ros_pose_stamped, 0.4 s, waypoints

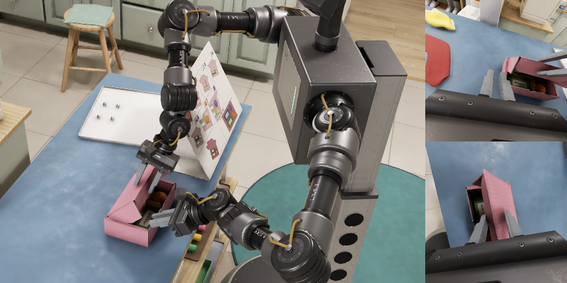R 551 101 142, 41 27 -87, 87 -39 29, 36. L 524 269 171, 79 -32 -52, -37 -93 2, 13. Base. Camera 576 1414 1365, -12 -77 -62, -99 10 7
right_pose: {position: {x: 0.5509, y: 0.1014, z: 0.1418}, orientation: {x: 0.795, y: 0.552, z: 0.252, w: 0.007}}
right_gripper: {position: 0.0357}
left_pose: {position: {x: 0.5236, y: 0.2689, z: 0.1708}, orientation: {x: 0.858, y: -0.159, z: 0.478, w: 0.097}}
left_gripper: {position: 0.0132}
base: {forward: 0.0000, left: 0.0000, turn_left: 0.000}

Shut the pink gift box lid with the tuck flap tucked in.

right_pose: {position: {x: 0.5322, y: 0.1127, z: 0.1085}, orientation: {x: 0.787, y: 0.554, z: 0.267, w: 0.040}}
right_gripper: {position: 0.0558}
left_pose: {position: {x: 0.5222, y: 0.2882, z: 0.1765}, orientation: {x: 0.859, y: -0.159, z: 0.477, w: 0.096}}
base: {forward: 0.0000, left: 0.0000, turn_left: -0.001}
